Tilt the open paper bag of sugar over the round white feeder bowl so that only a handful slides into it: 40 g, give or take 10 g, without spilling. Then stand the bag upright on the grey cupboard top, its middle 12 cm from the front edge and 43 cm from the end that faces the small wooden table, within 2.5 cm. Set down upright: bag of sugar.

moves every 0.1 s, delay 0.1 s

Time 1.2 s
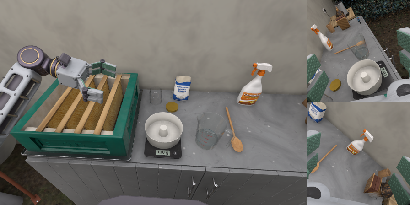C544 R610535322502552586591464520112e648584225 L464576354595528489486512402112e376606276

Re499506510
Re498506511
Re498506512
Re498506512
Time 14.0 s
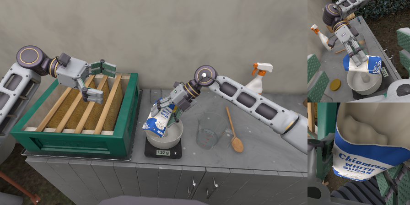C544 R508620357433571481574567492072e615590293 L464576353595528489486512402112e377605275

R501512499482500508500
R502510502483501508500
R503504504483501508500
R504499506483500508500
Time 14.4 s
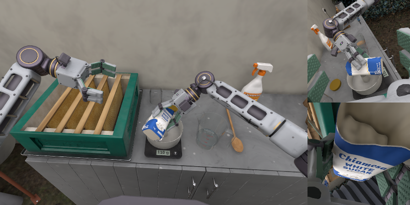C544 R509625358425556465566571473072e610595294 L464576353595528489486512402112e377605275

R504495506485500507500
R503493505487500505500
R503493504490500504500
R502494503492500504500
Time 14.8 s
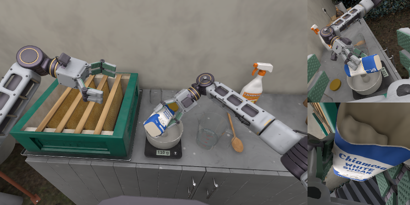C544 R510624361421539453559569457072e602597298 L464576353595528489486512402112e377605275

R502495502493500503500
R502496502493500503500
R502496503494501503500
R502496502495500503500
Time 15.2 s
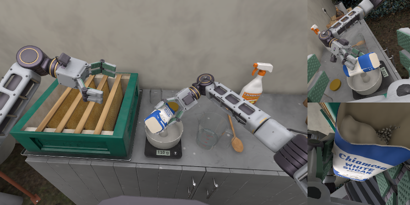C544 R511622363419531450556567450072e599598299 L464576353595528489486512402112e377605275

R502496501496500502500
hold
hold
hold
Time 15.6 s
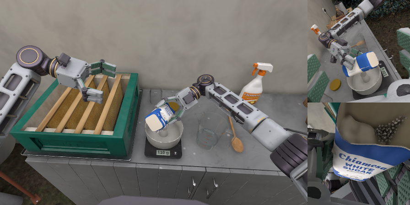C544 R511622364418527449555566448072e598598299 L464576353596528489486512402112e377605275

hold
hold
R501498499499500501500
R502498500498500501500
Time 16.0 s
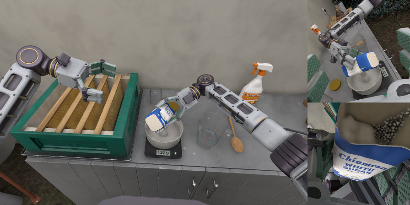C544 R511622364418527449554566448072e597598300 L464576353596528489486512402112e377605275

hold
hold
hold
hold
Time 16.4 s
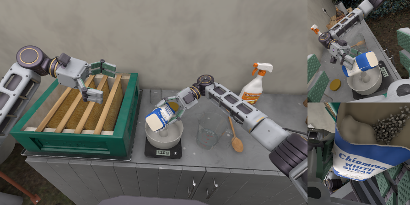C544 R511622364418526448554565447072e597598300 L464576353596528489486512402112e377605275

hold
hold
hold
hold
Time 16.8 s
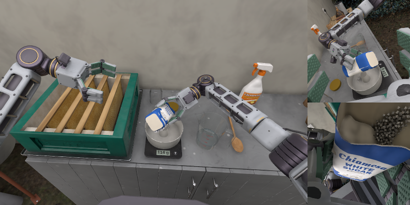C544 R511622364418526449554565447072e597598300 L464576353596528489486512402112e377605275

R501497499498500501500
R501497500497500502500
hold
hold
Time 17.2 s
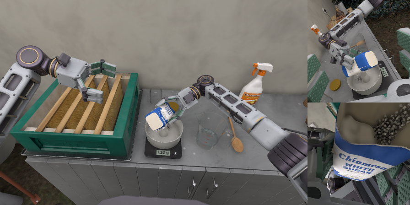C544 R511621364418523448553565445072e596598300 L464576353596528489486512402112e377605275

hold
hold
hold
hold
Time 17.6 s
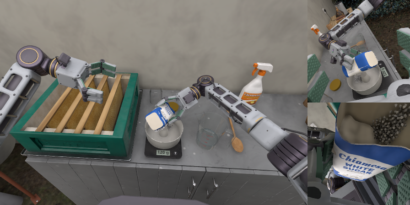C544 R511621364418523448553565445072e596598300 L464576353596528489486512402112e377605275

hold
hold
hold
hold
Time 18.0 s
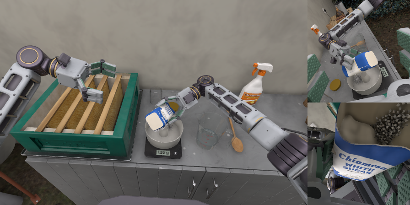C544 R511622364418523448553565445072e596598300 L464576353596528489486512402112e377605275

hold
hold
hold
hold
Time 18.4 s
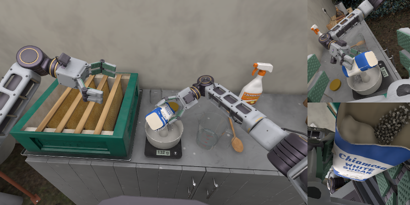C544 R511621364418524448553565445072e596598300 L464576353596528489486512402112e377605275

hold
hold
R500500496504500498500
R499501494508500496500
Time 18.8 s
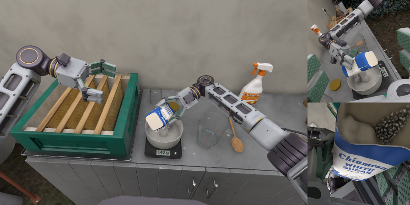C544 R511622364418525448554565447072e597598300 L464576353596528489486512402112e377605275

R498503491513500495500
R497505489516500493500
R497506489517500493500
R497504490517500493500
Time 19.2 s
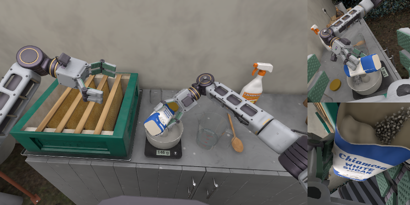C544 R510624361421541455559569459072e602597298 L464576353596528489486512402112e377605275

R498499491517500493500
R498493491517500492500
R499486494516500492500
R500481497516499493500
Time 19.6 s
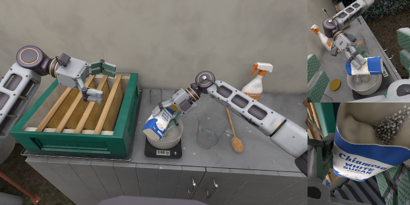C544 R508623357427562470568570479072e612593294 L464576353596528489486512402112e377605275

R501478499517499493500
R501479499517500493500
R501479501517500493500
R502480501516500493500
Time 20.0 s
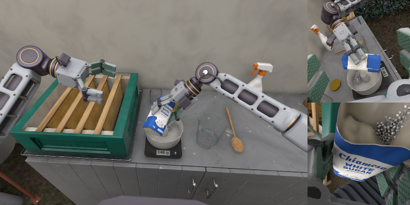C544 R508615358435575487576565496072e616587294 L464576353596528489486512402112e377606275

R508479501514503491500
R515478500512507490500
R521477499510510489500
R524477498508512489500
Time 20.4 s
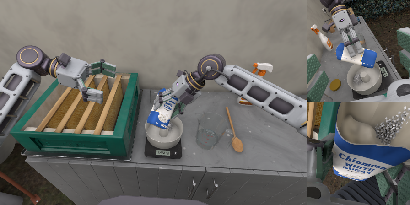C544 R514607358446584507584554500072e622579293 L464576353596528489486512402112e377606275

R526478498506513489500
R528480499506513489500
R533483500506513489500
R538486500506513489500
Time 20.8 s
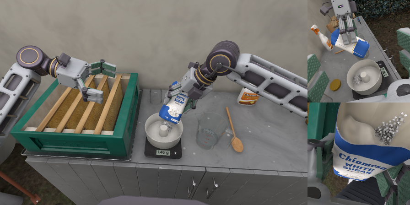C544 R526599358464590525591540487072e628572289 L464576353596528489486512402112e377606275

R544491501506513489500
R549495502506513489500
R553500503505513489500
R555503503505512489500
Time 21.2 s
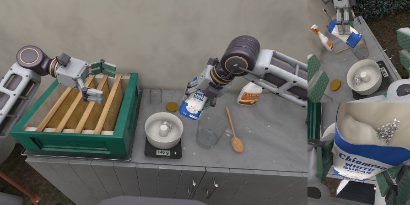C544 R543597359481591537592529474072e634568284 L464576353596528489486512402112e377606275

R555504503506512490500
R555504502506512490500e516492476
R555504500505512489500
R555503498505512489500
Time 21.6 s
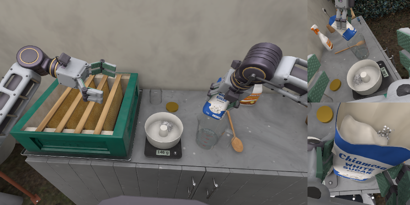C544 R566599361502589546590518460072e641565273 L464576353595528489486512402112e376605276

R555503496506512490500
R555504494506512490500
R554505491505512490500
R553504489505512490500
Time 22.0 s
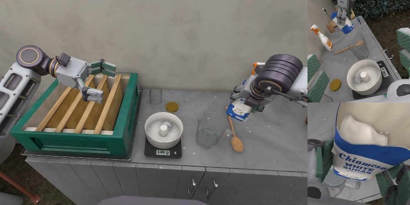C544 R589601360523583551583510446072e647563262 L464576353595528489486512402112e376605276

R552505488505511490500
R552508487505511490500
R551512487505510491500
R550517488504509492500
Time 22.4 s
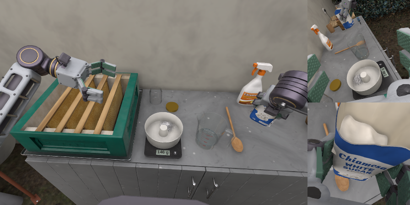C544 R612605356543575551574503433072e651561249 L464576353595528489486512402112e376605276

R546524490503508494500
R543529492503507495500
R538535493503505495500
R533539495502503496500
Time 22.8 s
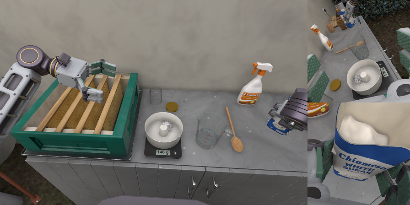C544 R633618352556567549566500425072e653560239 L464576354595528489486512402112e376605276

R530542495501503498500
R528543496501502499500
R520543497501501499500
R512541498
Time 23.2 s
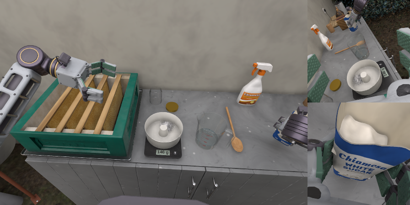C544 R645637351559565548563500423072e652562239 L464576354595528489486512402112e376605276

R504531498e498508512
R500520498500500500500
R498507499
hold
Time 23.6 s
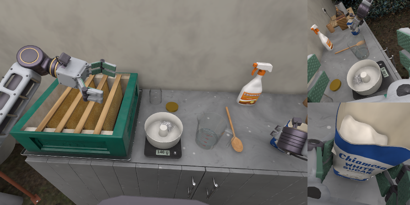C544 R647647351560564548563500422072e652564241 L464576353595528489486512402112e376605276

hold
hold
hold
R499501499500500501540
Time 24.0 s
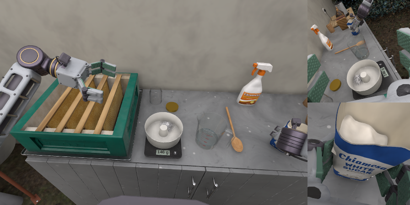C544 R647647351560564549563500423072e652565242 L464576354595528489486512402112e376605276

hold
hold
hold
hold
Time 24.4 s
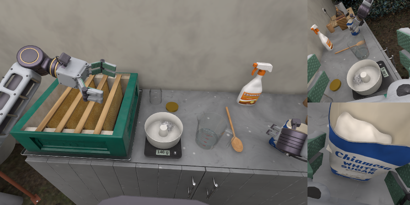C544 R647647351559564549563500423112e652565242 L464576354595528489486512402112e376605276

hold
hold
hold
hold
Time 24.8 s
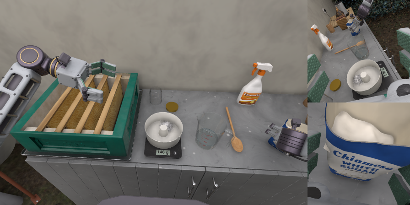C544 R647647351559564549563500423112e652565242 L464576353595528489486512402112e376605276

hold
R499497499
R495494496
R491489493
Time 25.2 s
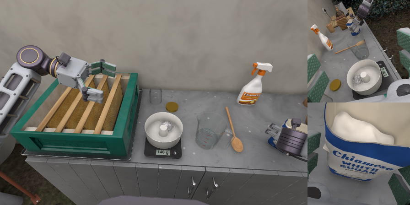C544 R646647351559564549563500423112e652565241 L464576353595528489486512402112e376605276

R484481487
R480472483499501501500
R478462482497501503500
R481455485495500506500
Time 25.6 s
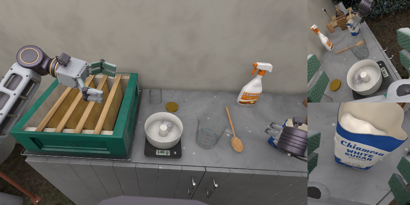C544 R638636345558566547563500422112e653561236 L464576353595528489486512402112e376605276

R486453489493500508500
R491457493493500509500
R495466496494500507500
R497477497495501505500
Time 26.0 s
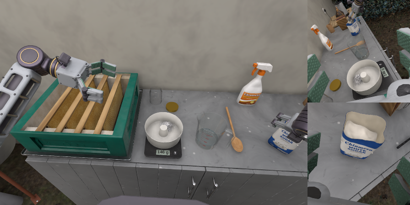C544 R634620341551576542563500423112e653556231 L464576354595528489486512402112e376605276

R498487498497501503500
hold
hold
hold
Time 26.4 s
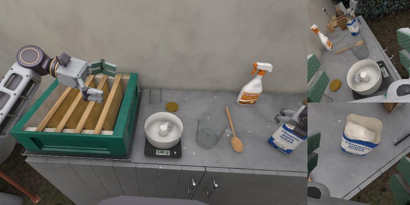C544 R634616341548579538563500422112e653555230 L464576354595528489486512402112e376605276

hold
hold
hold
hold
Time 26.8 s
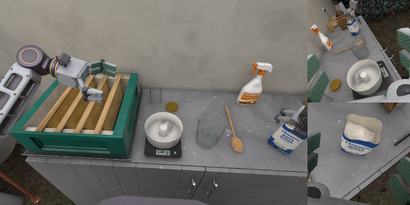C544 R634616341548579538563500422112e653555231 L464576354595528489486512402112e376605276

hold
hold
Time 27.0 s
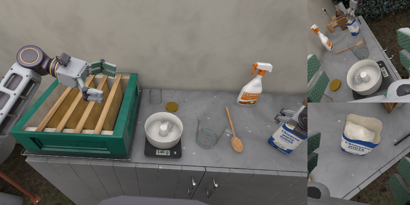C544 R634616341548579538563500422112e653555231 L464576354595528489486512402112e376605276

R499498499
done
